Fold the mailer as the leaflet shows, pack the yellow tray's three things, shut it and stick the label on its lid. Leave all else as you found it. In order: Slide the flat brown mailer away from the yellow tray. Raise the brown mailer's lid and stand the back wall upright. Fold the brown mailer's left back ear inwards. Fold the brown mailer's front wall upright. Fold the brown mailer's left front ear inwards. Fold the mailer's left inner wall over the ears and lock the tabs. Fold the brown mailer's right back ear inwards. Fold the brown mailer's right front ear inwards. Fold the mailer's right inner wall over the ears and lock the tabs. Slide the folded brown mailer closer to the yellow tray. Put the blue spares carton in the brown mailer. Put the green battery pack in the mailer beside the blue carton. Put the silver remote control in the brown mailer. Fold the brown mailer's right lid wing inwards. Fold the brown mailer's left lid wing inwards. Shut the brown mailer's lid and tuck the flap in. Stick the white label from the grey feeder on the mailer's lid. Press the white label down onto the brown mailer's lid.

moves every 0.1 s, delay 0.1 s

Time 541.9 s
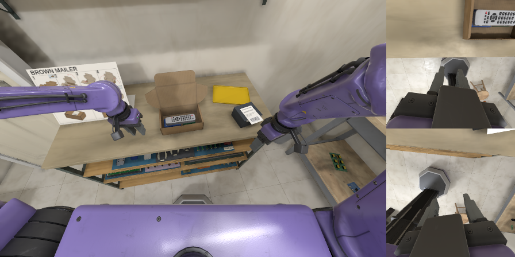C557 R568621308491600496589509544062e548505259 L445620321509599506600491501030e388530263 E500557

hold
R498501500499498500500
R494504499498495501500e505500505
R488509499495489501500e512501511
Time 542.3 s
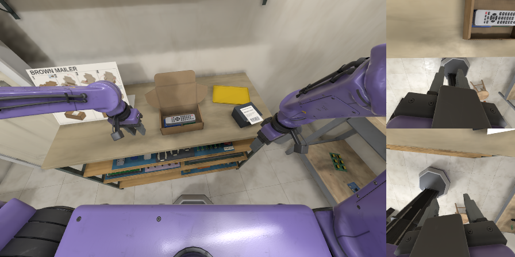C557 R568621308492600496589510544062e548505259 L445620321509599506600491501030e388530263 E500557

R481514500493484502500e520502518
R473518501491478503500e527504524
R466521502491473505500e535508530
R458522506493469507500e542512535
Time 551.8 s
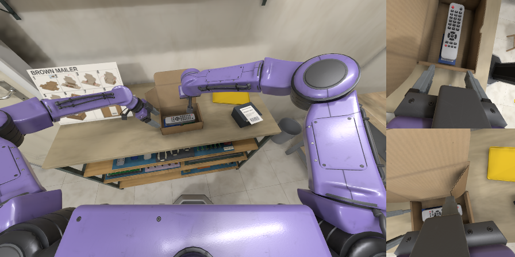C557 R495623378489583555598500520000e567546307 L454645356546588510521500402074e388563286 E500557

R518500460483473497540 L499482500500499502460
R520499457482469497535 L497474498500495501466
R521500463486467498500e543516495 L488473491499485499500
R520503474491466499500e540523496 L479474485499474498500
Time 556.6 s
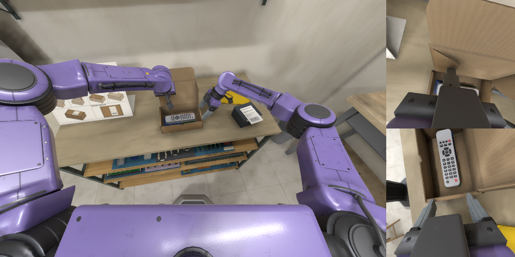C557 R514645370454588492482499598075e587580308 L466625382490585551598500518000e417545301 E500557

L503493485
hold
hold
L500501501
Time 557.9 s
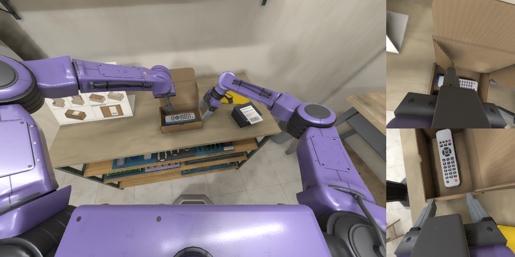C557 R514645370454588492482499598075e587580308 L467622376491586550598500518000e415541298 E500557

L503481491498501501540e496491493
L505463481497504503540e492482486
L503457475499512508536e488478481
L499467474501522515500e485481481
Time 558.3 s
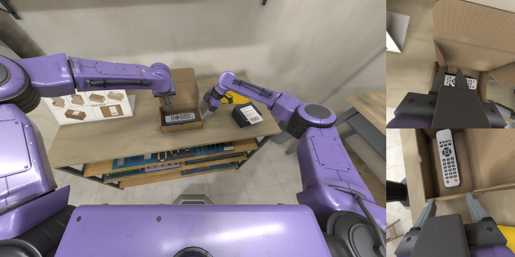C557 R514645370454588492482500598075e588580308 L468617374491587549599501517040e414539296 E500557

L495477475504529520500e483486481
L494480479505532522500e483489482
L499478493505532524500e493491489
L506474510505530525500e505493497
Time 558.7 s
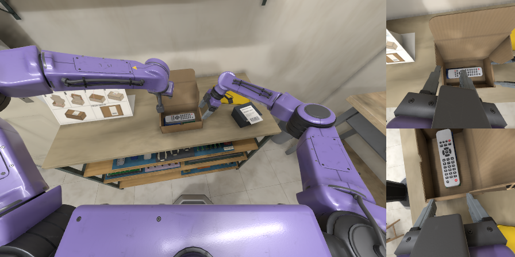C557 R514645370454588492482499598075e587580308 L467607365489583555597520489048e409534290 E500557

L513470527505529526500e516495505
L518467537506529527500e522497510
L519465542506529527500e523499512
L519467545506528528500e523501513
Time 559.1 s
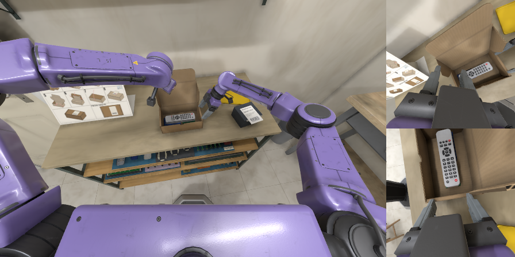C557 R514645370454588492482499598075e587580308 L470597370486576564579547461048e412532290 E500557

L515472552506528528500e524506515
L512479560506527529500e525512518
L507487569507526529500e527519521
L503493572507523528500e528524522
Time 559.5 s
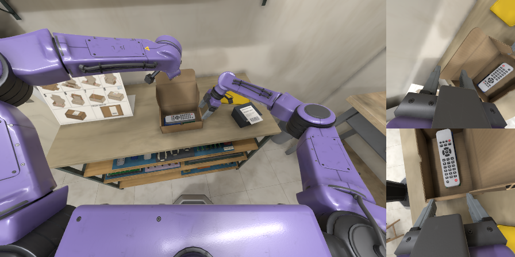C557 R514645370454588492482499598075e587580308 L476588386485567573544570444048e420533296 E500557

L501498554505516521500e521520516
L500500531
hold
hold
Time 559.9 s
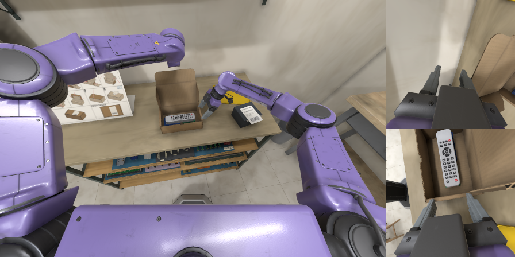C557 R514645370454588492482500598075e587580308 L476586404484559579512581442048e428540301 E500557

hold
hold
hold
L500509502501501500500
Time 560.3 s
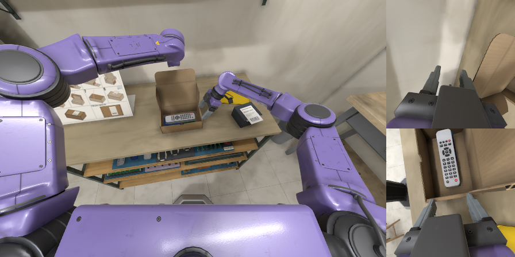C557 R514645370454588492482499598075e587580308 L476585405484558580511581443048e428540302 E500557

L501515500502501500500
L501518496503501500500
L502514490
L503508484
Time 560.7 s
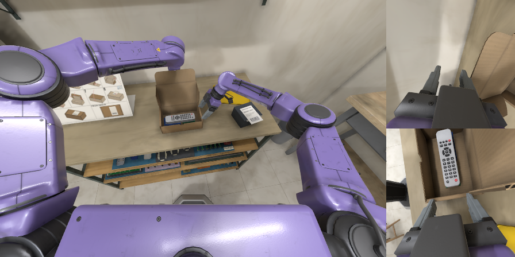C557 R514645370454588492482499598075e587580308 L476589404485557581510582444048e427540302 E500557

L504504481
L504504480
L504507481e494495496
L504510482e494497497
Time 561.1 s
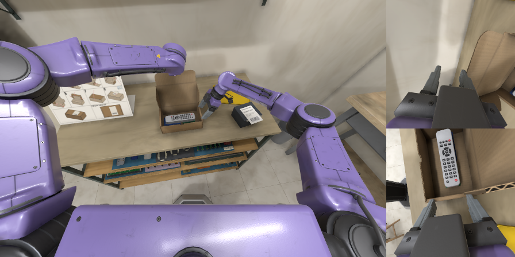C557 R514645370454588492482499598075e587580309 L478590398485555582510583446046e425538300 E500557

L504514482498500500500e495499498
L504520482497500500500
L504526483494500499500
L503533486488500498500
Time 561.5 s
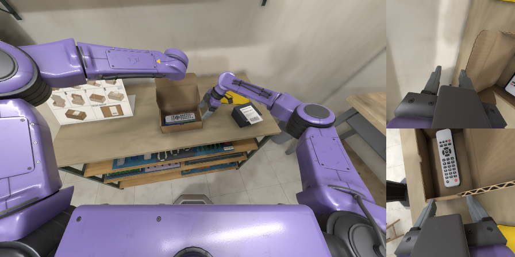C557 R514645371454588492482499598075e587580309 L479590391485555582510584446044e423536299 E500557

L502540490482500497500
L502539492479500496500
L503532488479500496500
L504531482479500496500e498512506
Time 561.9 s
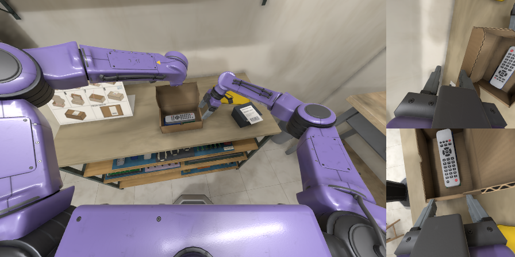C557 R514645370454588492482499598074e587580308 L480599386487569571512573432046e423537299 E500557

L504536480478500496500
L504533482480500496500
L504530480481500496500
L505530476484500497500
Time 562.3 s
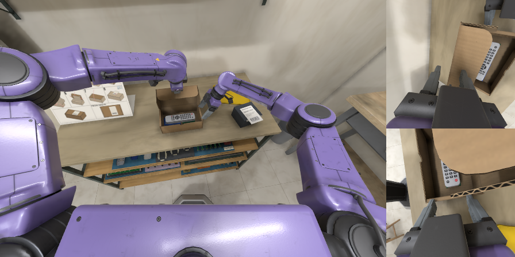C557 R514645370454588492482500598075e587580308 L481609379490584554515555418047e422540301 E500557

L506531474487500498500
L506534473489500498500e497509504
L506536473491500499500e497510504
L505538476494500499500e498510504
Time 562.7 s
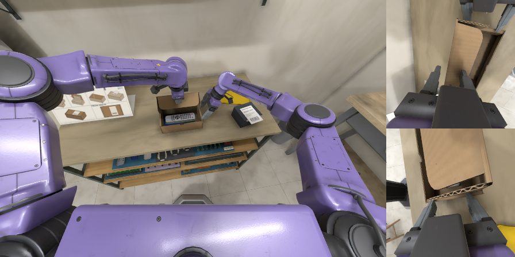C557 R514645370454588492482499598075e587580309 L483618370493591541516542411048e422543302 E500557

L504538479496500499500e500510504
L503538482496500499500e501512505
L502538486494500499500e502514506
L502535491490500499500e502519508
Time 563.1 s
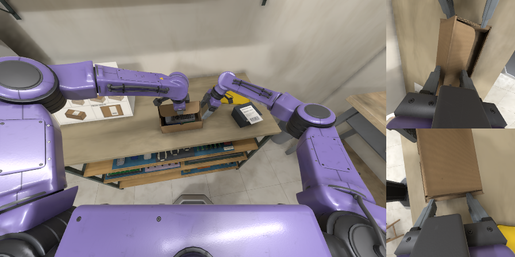C557 R514645370454588492482499598075e587580309 L484629363493593537516538409049e421545303 E500557

L502530494486500498500e503520508
L501521498488500498500
hold
hold
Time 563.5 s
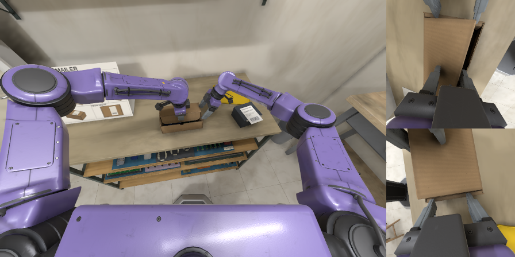C557 R514645370454588492482499598075e587580309 L485636360495596526517526405049e422551305 E500557

hold
hold
L500509499491499498507
L501513496483499497500
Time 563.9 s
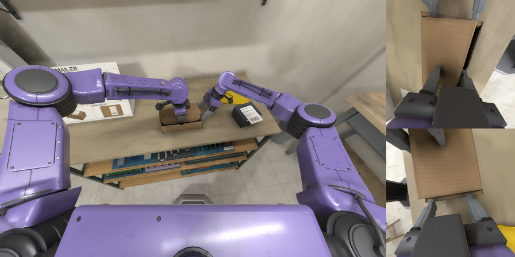C557 R514645370454588492482499598075e587580309 L485637359496597525517525405049e422551305 E500557

L501516495477499496500
L501517496476500496500
L501516498479500496500
L500515499483500497500
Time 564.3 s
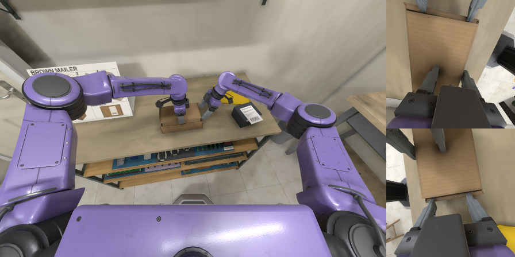C557 R514645370454588492482499598075e587580308 L485641357499600502518502402056e424556307 E500557

hold
L500507501
hold
hold
